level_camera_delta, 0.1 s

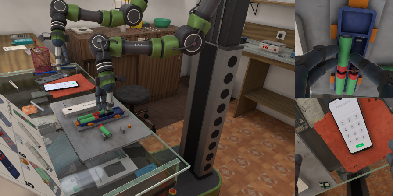R -383 354 964, -2 100 -2, -17 2 99, 126, tips 0 -75 146, 12 74 147, -12 74 147. L -146 441 721, -9 99 -6, 57 0 -82, 16, tips 0 17 145, 12 -16 146, -12 -16 147. Base. Camera 488, 2 47 88, 100 -5 0

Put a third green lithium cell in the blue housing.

R500500500 L501484497497504507512t500508500i500492500m500492500 B500500500
